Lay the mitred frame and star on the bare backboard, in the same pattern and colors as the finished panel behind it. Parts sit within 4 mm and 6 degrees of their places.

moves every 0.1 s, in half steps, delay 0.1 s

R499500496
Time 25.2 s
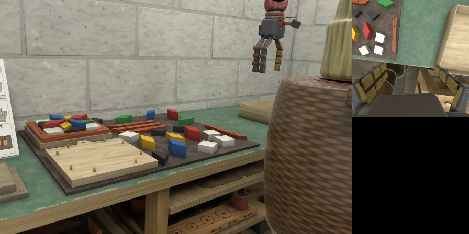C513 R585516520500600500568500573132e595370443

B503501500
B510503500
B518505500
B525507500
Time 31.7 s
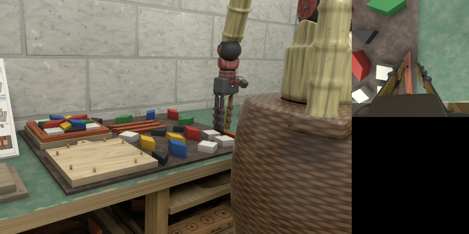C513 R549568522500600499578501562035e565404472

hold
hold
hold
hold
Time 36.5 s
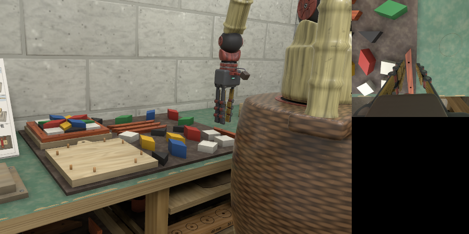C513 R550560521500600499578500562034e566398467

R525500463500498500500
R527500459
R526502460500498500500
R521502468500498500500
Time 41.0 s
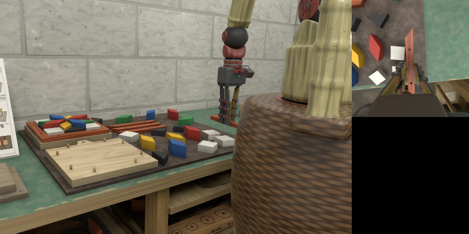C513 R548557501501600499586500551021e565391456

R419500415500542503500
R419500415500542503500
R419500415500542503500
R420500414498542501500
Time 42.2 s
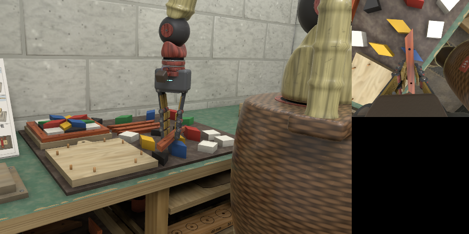C513 R498557451502600500593498464021e536389428

R420500417498542501500
R421500416498542501500
R421500419498542501500
R425500421500540503500
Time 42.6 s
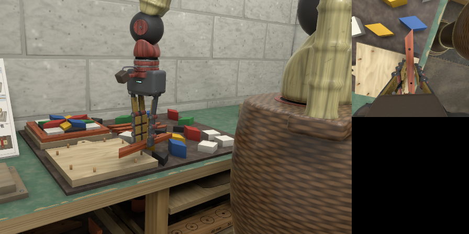C513 R482557434501600499579499438021e528391418

R440502435498534501500
R456504451498526501500
R475510471498514501500
R489514488498506501500
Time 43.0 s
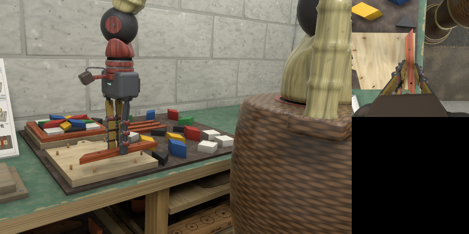C513 R469557421501600499562499421021e521394411

R500516497
R502512499
R502506499501500502500
hold
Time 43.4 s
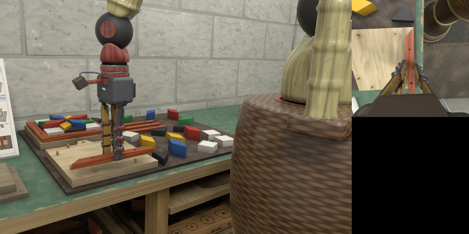C513 R467560420501600498560498420021e518396410

hold
hold
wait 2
R503500500
hold
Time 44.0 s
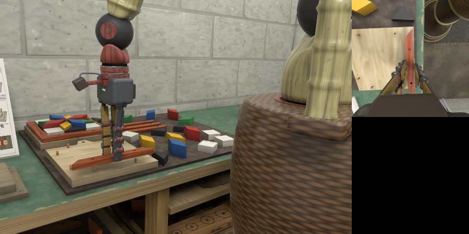C513 R467560420500600499560499420021e518396410

R504500499
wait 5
R503500500
R504502502
R505502504
R506502505
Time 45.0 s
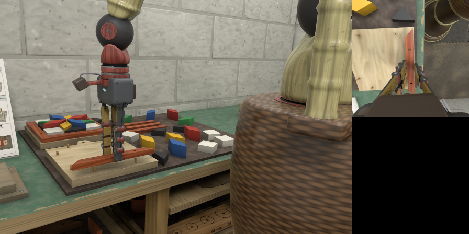C513 R467560420500600499560499420021e518396411

R505504504501500502500
R506508501
R504510499
R503510498
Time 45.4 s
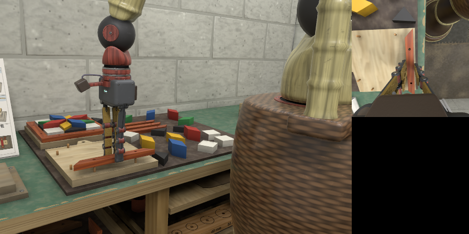C513 R467561421500600499560499420021e518397411

R502510499
R502510499
R503510500
R504510499
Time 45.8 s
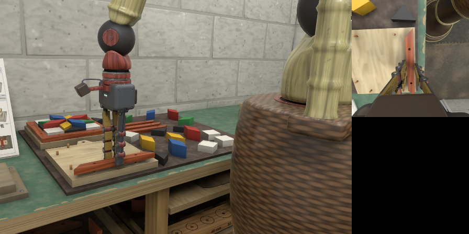C513 R467564421500600499560499420021e516398411

R503508498
hold
hold
R503500500
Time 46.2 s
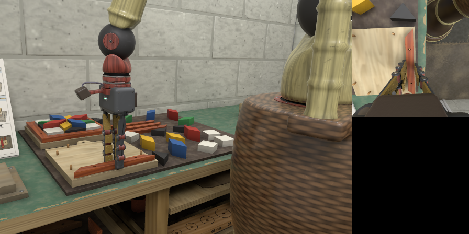C513 R467565421500600499560499420021e515399411

hold
R503500500500500500510
R503500498500500500508
hold
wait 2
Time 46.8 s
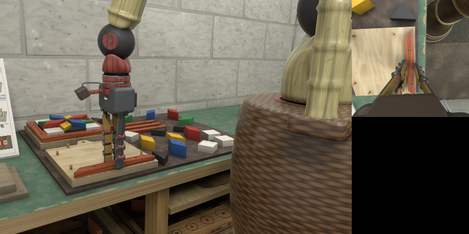C513 R467565421500600499559499420021e515399411

hold
R503500500
hold
hold
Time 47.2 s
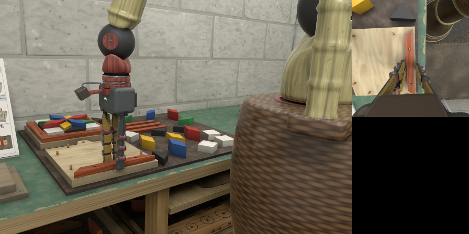C513 R467565421500600499559499420029e515400411

hold
R503486498
R504472499500500500505
R503452505
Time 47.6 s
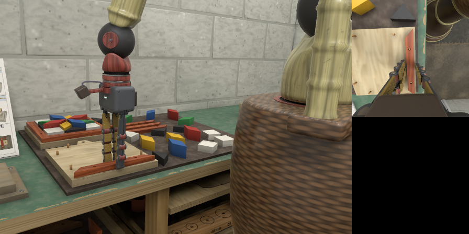C513 R467564421500600499559499420029e516399411

R504444517
R508444546
R510456576
R512474608
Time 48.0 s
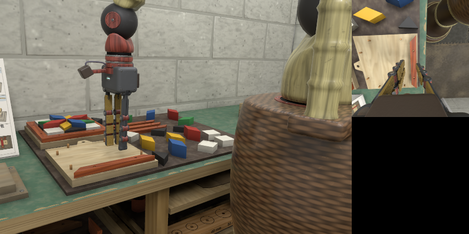C513 R468553427500600499559499420034e523392413

R513490627
R516500638
R517500639
R517500639
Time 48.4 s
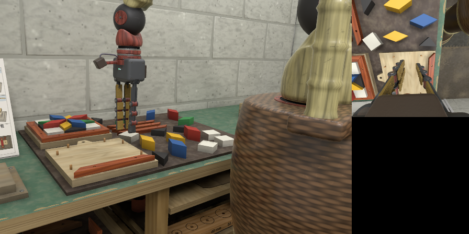C513 R470551453500600498559498420034e527391425

R517500639
R517500639
R517500639504500499500
R517504639
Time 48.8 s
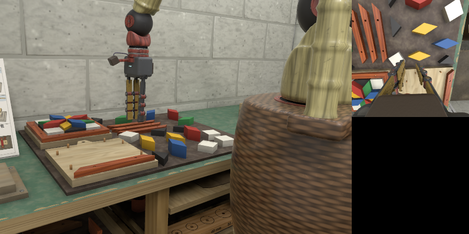C513 R473551482500600498559498420034e528395440

R516508635
R515520619
R512532597
R509542562
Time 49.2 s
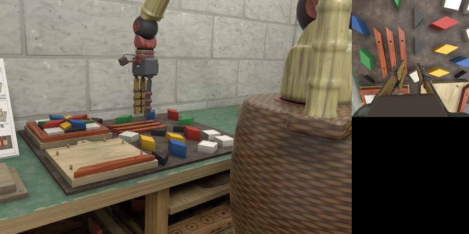C513 R476553508500600498559498419034e529401454

R505544531
R503538508
R502524499
R503512498
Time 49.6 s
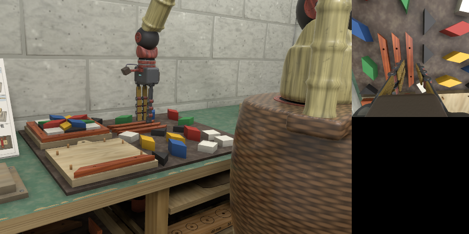C513 R476561514500600499559499420034e527408461

R502504499
hold
hold
hold
hold
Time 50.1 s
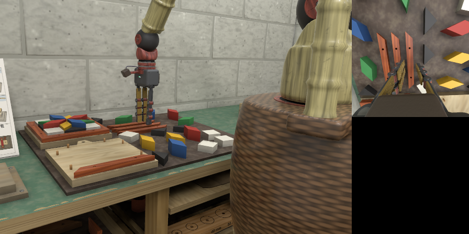C513 R476562514500600499559499420034e526409462

hold
R503508498
R503516498
R503524498
R503528500
R503528500
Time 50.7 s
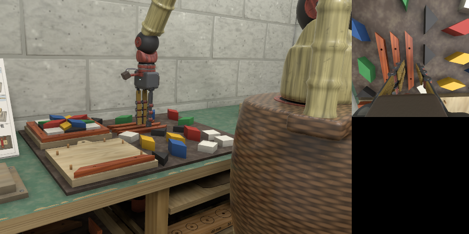C513 R476565514500600499559499420034e525411462

R502522499
R502514499
R503508498
hold
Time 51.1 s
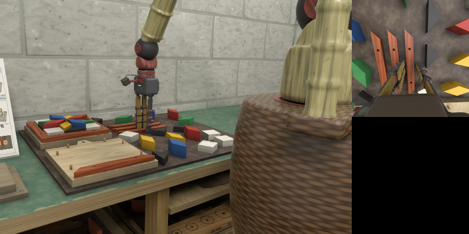C513 R476570514500600499559499420034e524414464

hold
R503500498500500500478
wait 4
R503498500
hold
hold
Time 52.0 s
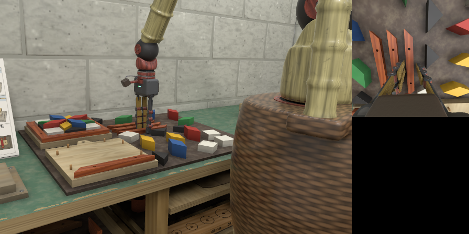C513 R476570514500600499559499420034e524415464

hold
hold
hold
hold
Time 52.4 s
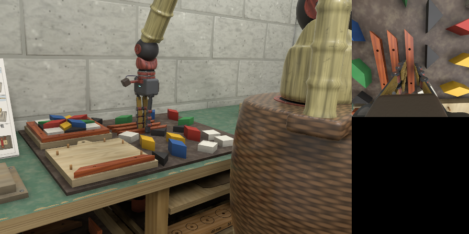C513 R476570514500600499559499420021e524415464

hold
hold
R502488499
R502472499
R502448499
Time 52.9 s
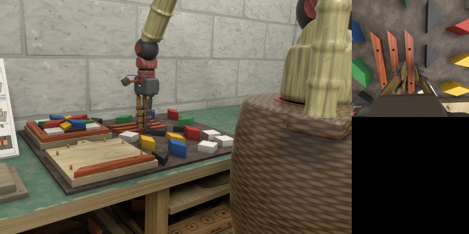C513 R476569514500600499559499420021e524414464

R502434496500498500500
R494428485500492500500
R487438468499484498500
R475458444499472498500
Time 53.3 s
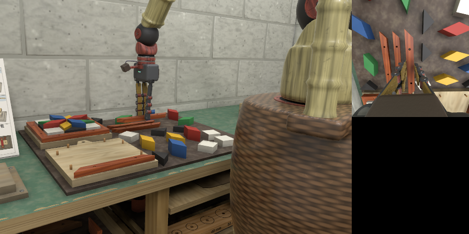C513 R475556512500600500562500422021e527406459

R466478424497462500500
R459492409498456501500
R454498403498452501500
R454498400500450500500
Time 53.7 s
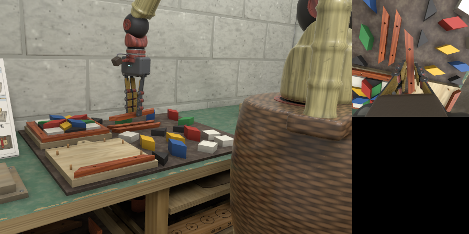C513 R468552496501600499581499442021e526401450

R457500401498450501500
R458500402498450501500
R457500403498450501500
R456498402498450501500
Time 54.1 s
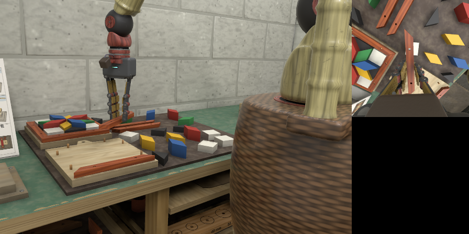C513 R458552476501600500597499474021e520399440

R456500402498450501500
R456500402498452501500
R456500402498452501500
R456500402498450501500
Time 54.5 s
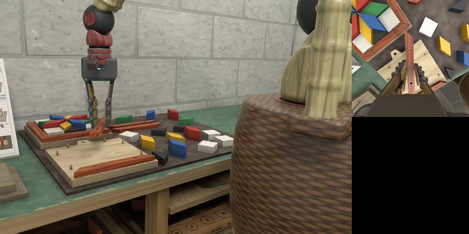C513 R448552456501600500600499510021e515399429

R457500403498450501500
R458500405500452503500
R460500408500454503500
R468508423498462501500
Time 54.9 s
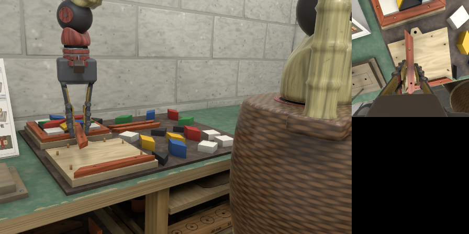C513 R439552436500600500590500544021e511401419

R475518444498472501500
R487526470498484501500
R496532488
R503528498
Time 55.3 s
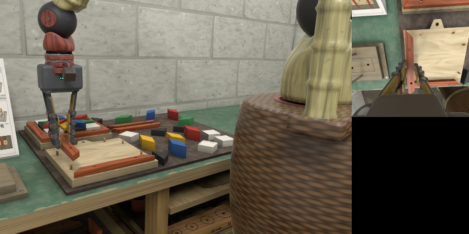C513 R434556426501600500581500559021e506404413

R504518499
R504508499
hold
R503500498500498500500
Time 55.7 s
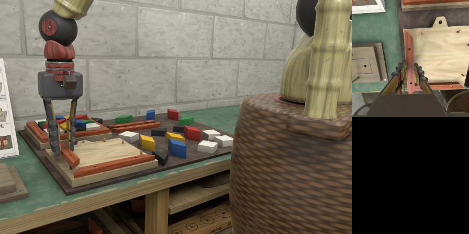C513 R434560426500600500581500559021e504407413

hold
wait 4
R503500500
R503502500
R501506502502500499500
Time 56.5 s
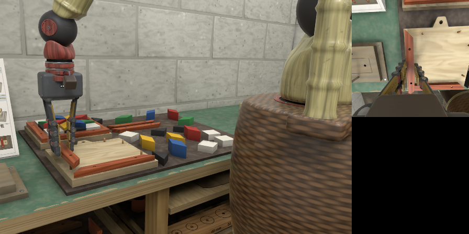C513 R434560426500600499580500560021e504407413

R502508499
R502508499
R504508499
R506508501
